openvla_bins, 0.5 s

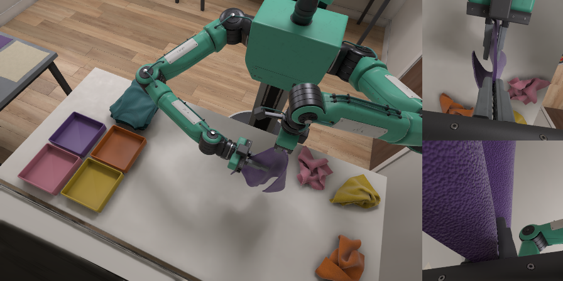R 187 86 856, 92 39 -8, 38 -80 47, 13. L 203 22 745, -4 50 86, 39 -79 48, 3. Base. Camera 1049, 4 -50 -86

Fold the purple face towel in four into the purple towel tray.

117 138 154 128 128 128 29 128 128 128 128 128 128 8 128 128 128
